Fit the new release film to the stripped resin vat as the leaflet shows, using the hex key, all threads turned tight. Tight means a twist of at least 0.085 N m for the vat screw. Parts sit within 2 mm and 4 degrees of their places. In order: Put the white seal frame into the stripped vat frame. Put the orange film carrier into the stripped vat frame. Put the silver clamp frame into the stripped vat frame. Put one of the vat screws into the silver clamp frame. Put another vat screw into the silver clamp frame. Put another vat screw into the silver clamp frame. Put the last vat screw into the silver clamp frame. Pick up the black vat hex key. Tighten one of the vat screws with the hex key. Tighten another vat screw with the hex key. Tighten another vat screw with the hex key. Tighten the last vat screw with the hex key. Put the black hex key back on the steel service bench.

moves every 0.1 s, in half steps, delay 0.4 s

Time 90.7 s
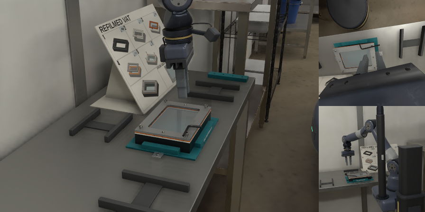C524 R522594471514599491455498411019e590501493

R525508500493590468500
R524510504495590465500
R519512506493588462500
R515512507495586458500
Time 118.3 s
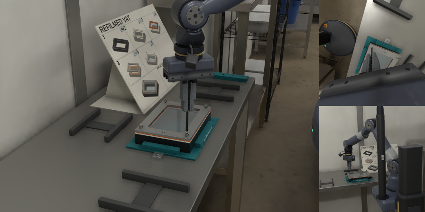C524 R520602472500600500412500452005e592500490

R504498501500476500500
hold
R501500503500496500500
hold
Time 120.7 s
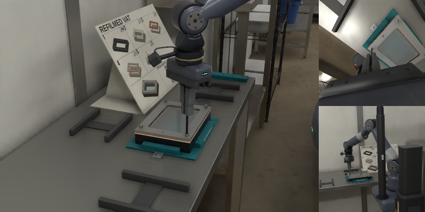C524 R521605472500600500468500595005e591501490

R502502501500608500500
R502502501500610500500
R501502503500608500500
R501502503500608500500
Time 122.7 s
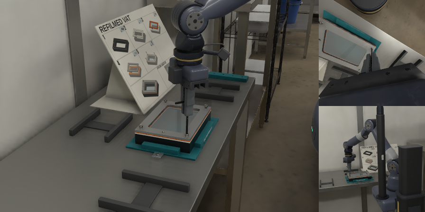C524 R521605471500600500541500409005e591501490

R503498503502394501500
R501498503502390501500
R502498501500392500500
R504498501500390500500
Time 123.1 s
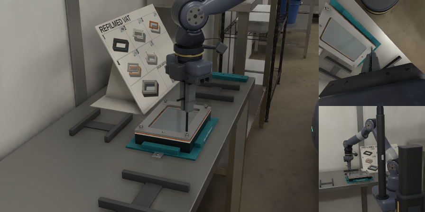C524 R521603471500600500576500434005e592500490

R503500503500390500500
R501500503500392500500
R502498501500390500500
R504498501500390500500
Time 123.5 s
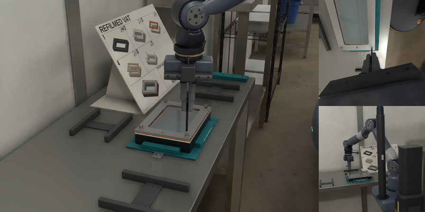C524 R521603471500600500599500512005e592500490

R503498503500390500500
R501498503502392501500
R501498503502392501500
R502498501500390500500
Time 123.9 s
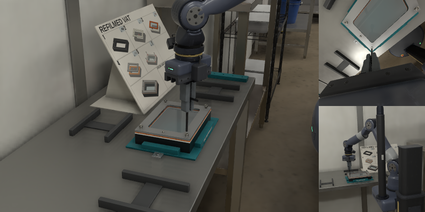C524 R521603471500600500558500581005e592500490

R502498501500392500500
R501498503500390500500
R501498503500390500500
R501500503500392500500
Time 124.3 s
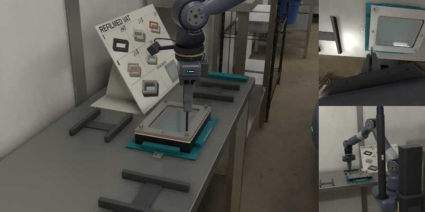C524 R521603472500600500480500598005e592500490

R502500501499392502500
R502498501499390502500
R501496503502390501500
R501498503502390501500
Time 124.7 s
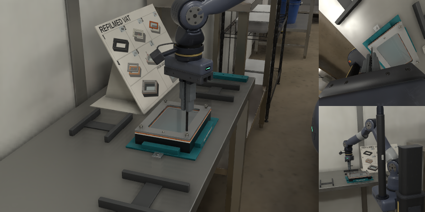C524 R521603472501600500415500552005e592500490

R502500501500392500500
R504498501500396500500
R502498501499418502500
R502498501499442502500
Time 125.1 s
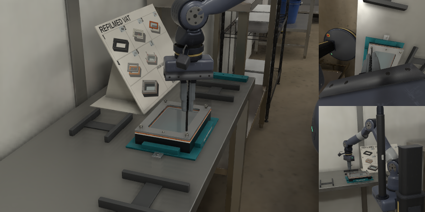C524 R520603472500600500404500472005e592500490

R501498503500464500500
R503498503500478500500
R504498501500488500500
R502498501
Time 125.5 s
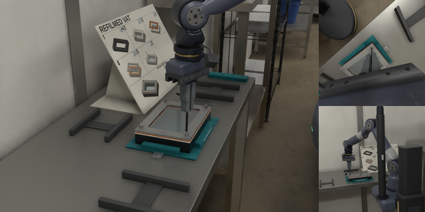C524 R520603471500600500439500421005e592500490

hold
hold
R502504501
R502508501
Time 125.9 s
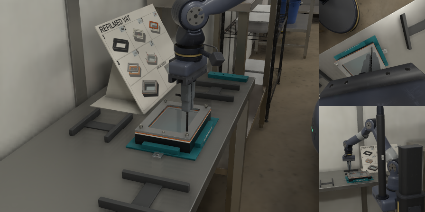C524 R521603472500600500448500414005e592500490

R503512503
R503512503500508500500
R501506503500546500500
R501500503500586500500
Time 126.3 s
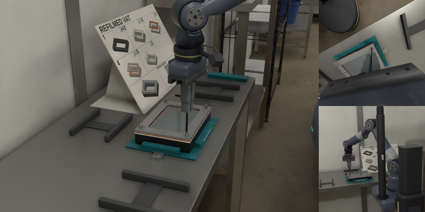C524 R520604471500600500448500415005e591501490

R501502503500604500500
R501502503500608500500
R501502503500610500500
R501502503500608500500
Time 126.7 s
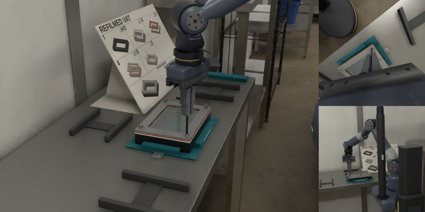C524 R521605472500600500423500436005e591501490

R501502503500608500500
R501500503500610500500
R502502501500610500500
R502502501500608500500
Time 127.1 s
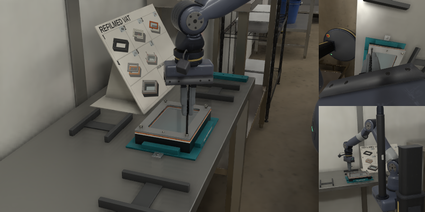C524 R521605472500600500401500512005e591501490

R502502501500608500500
R501502503500610500500
R501502503500610500500
R502502501499608502500
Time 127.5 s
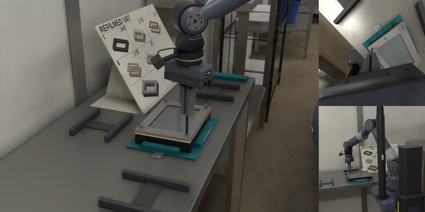C524 R521605472500600500441500581005e591501490

R502502501499608502500
R502502501498608499500
R501502503498608499500
R502502501500608500500
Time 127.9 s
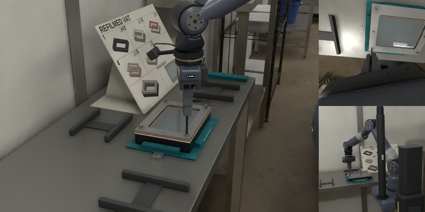C524 R521605471500600500518500598005e591501490

R502502501500610500500
R502502501500608500500
R501502503498610499500
R501502503498610499500
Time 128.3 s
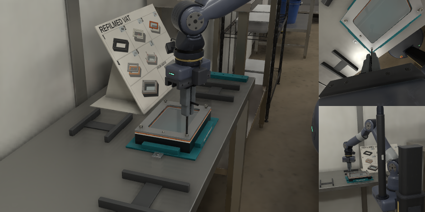C524 R521605471500600500589500545005e591501490

R502502501500608500500
R502500501500608500500
R502500501500608500500
R501502503500600500500
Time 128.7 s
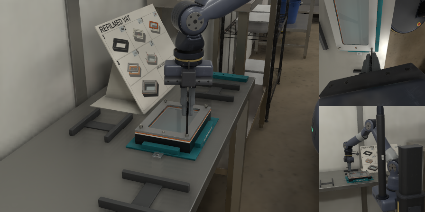C524 R521605471500600500597500475005e590501490

R501500503500564500500
hold
hold
hold
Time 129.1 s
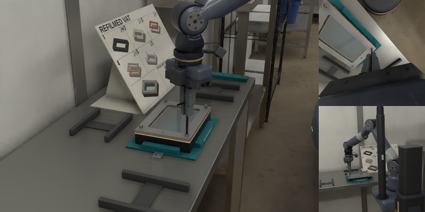C524 R521605471500600500550500413005e590501490

R502490501499488502500
R502480501499472502500
R502482501500440500500
R502492501500408500500
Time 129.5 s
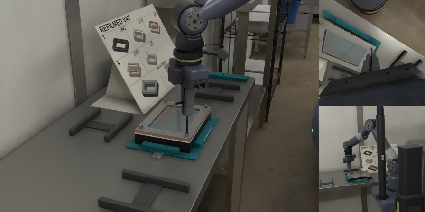C524 R521605471500600500541500409005e590501490

R504498501500394500500
R503498503500392500500
R503498503500392500500
R502500501500392500500
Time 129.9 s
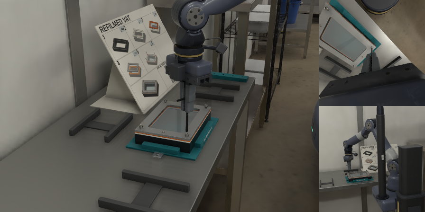C524 R520603471500600500576500435005e592500490

R502500501500390500500
R501498503499390502500
R503498503499390502500
R503498503502390501500
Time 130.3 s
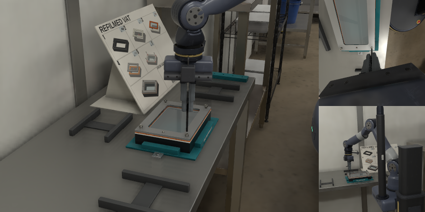C524 R521603471500600500598500522005e592500490

R502498501502392501500
R502498501500390500500
R503498503500390500500
R503498503500390500500
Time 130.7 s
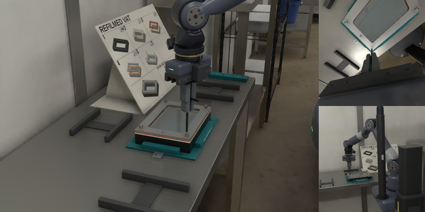C524 R521603472500600500559500581005e592500490

R501498503500390500500
R501498503500392500500
R501500503502390501500
R502498501501390503500
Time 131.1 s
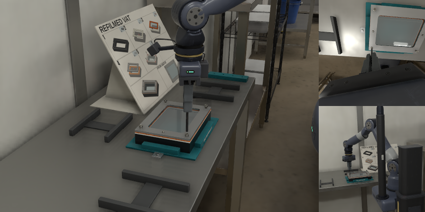C524 R521603472500600500480500598005e592500490

R502498501499392502500
R502498501500392500500
R501498503500390500500
R501498503500390500500
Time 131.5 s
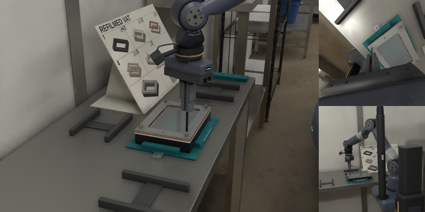C524 R521603472500600500414500551005e592500490

R501498503500392500500
R502500501502396501500
R502498501501416503500
R502498501499442502500
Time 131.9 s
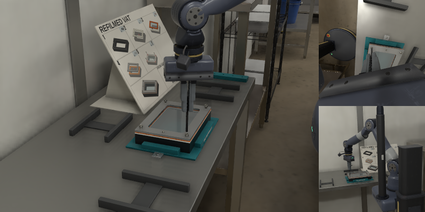C524 R521603472500600500404500472005e592500490

R502498501500464500500
R504498501500478500500
R504498501500488500500
R501498503
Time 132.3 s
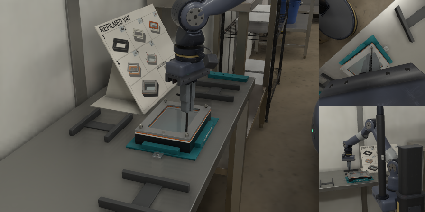C524 R520603472500600500439500421005e592500490

hold
hold
R504504501
R502508501
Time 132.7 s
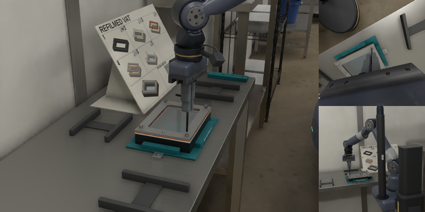C524 R520603472500600500448500414005e592500490

R501512503
R501510503500508500500
R501506503500546500500
R501502503500586500500
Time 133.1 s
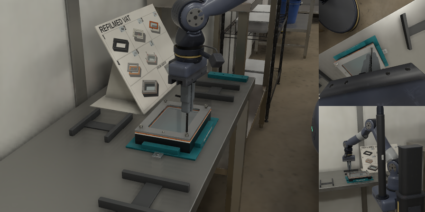C524 R520604471500600500448500415005e591501490

R501502503499604502500
R501502503499610502500
R501502503500612500500
R501502503500612500500
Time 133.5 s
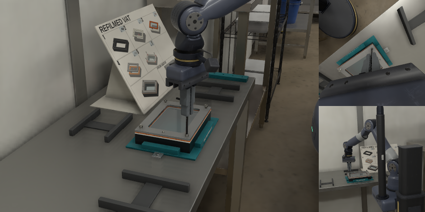C524 R521605472500600500423500436005e590501490

R501502503500610500500
R501502503500610500500
R501502503500612500500
R501502503500610500500
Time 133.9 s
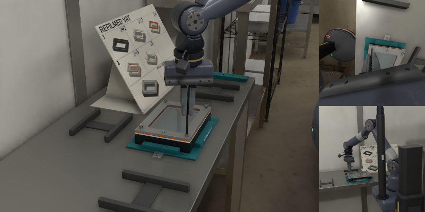C524 R521605472500600500401500514005e591501490

R502502501499610502500
R502502501499610502500
R501502503500610500500
R501502503498610499500
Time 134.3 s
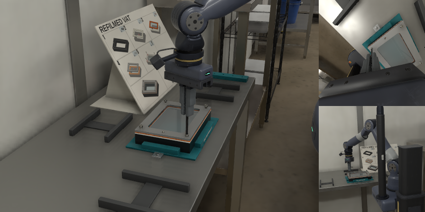C524 R521606472500600500453500588005e590501490

R501502503500610500500
R502502501500610500500
R502502501500610500500
R501502503499612502500
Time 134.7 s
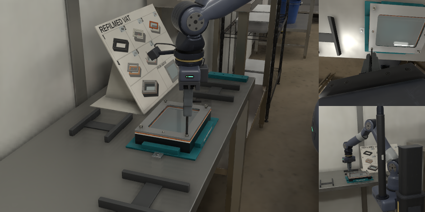C524 R521606471500600500523500597005e591501490

R501502503500610500500
R501502503500612500500
R501502503500612500500
R501502503500604500500
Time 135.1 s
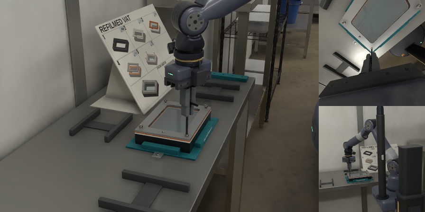C524 R521606471500600500592500539005e591501490

R502502501500566500500
hold
hold
hold
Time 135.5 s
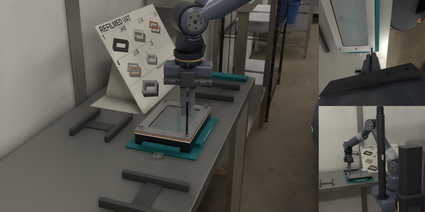C524 R520606471500600500596500471005e590501490

R504502501500474500500
R503498503500448500500
R499486515500446500500
R496472526500448500500
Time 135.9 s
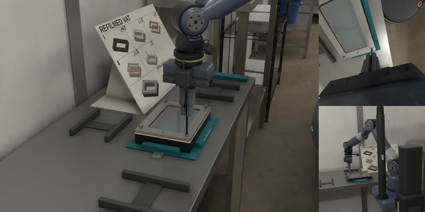C524 R520606471500600500593500464005e591501490

R493468540502434501500
R492474544502414501500
R492480544500404500500
R492484544500404500500
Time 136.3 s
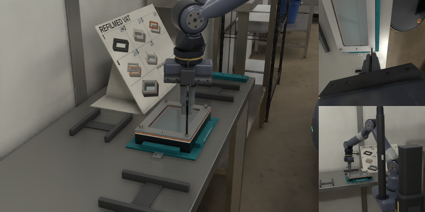C524 R520603474500600500600500499005e592500491

R493488542502404501500
R493492540502402501500
R494492538500402500500
R494494538500400500500
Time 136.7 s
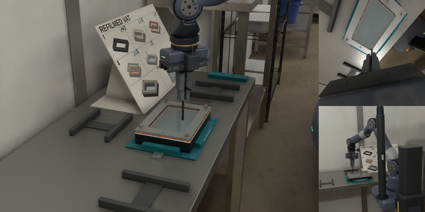C524 R518598484500600500572500569005e592499496

R494494538502400501500
R494494538502402501500
R494494538500400500500
R495496536500400500500
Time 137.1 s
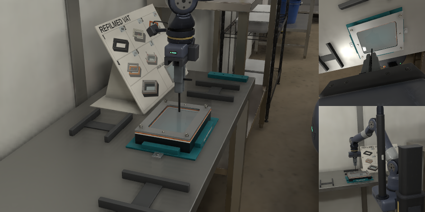C524 R516597491500600500515500599005e592499499

R495498536502402501500
R495498536502402501500
R494498538502400501500
R492498537500400500500
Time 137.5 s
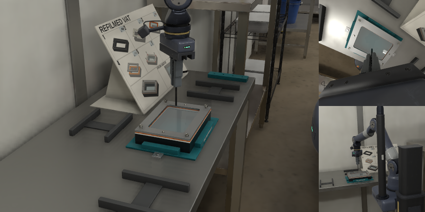C524 R514596500500600500436500577005e591500502

R492498537500402500500
R493498540500402500500
R495500542502400501500
R493502542501402503500
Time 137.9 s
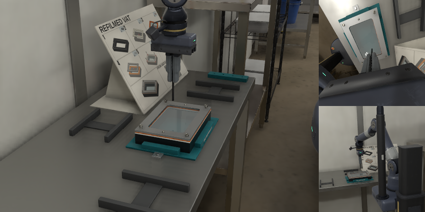C524 R512596507500600500402500522005e590501505

R491506546500402500500
R491512547500406500500
R493516542500428500500
R496518530502454501500
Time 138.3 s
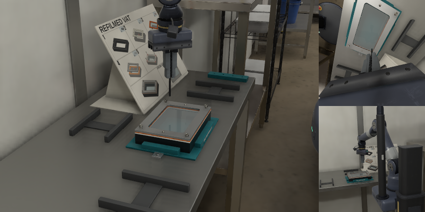C524 R510597517500600500418500442005e588502509

R498514518501474503500
R499508510499486502500
R500502506500492500500
R501500503
